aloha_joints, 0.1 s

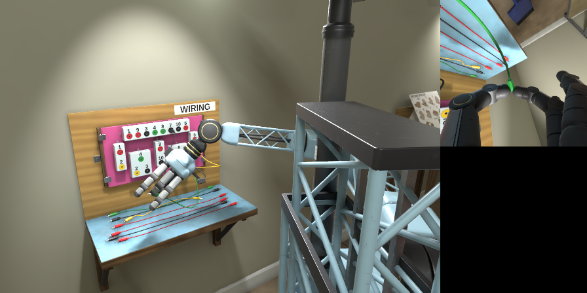R joints -77 84 99 100 -66 54 -89, -526 488 911, -69 -21 -70, 0 -96 29, 3, tips 0 -18 160, 30 94 176, 0 8 160, -30 95 177. Torso joints 333. Base. Camera -314 -413 1342, 1 96 -29, 100 -2 -1
[-1.346, 1.462, 1.736, 1.752, -1.145, 0.948, -1.558, 0.02, 0.000, -0.018, 0.160, 0.030, 0.094, 0.176, 0.000, 0.008, 0.160, -0.030, 0.095, 0.177, 0.333, 0.000, 0.000, 0.000]

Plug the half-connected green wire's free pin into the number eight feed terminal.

[-1.433, 1.446, 1.683, 1.724, -1.223, 0.969, -1.634, 0.00, 0.000, 0.000, 0.148, 0.030, 0.094, 0.176, 0.000, -0.016, 0.143, -0.030, 0.095, 0.177, 0.332, 0.000, 0.000, 0.000]
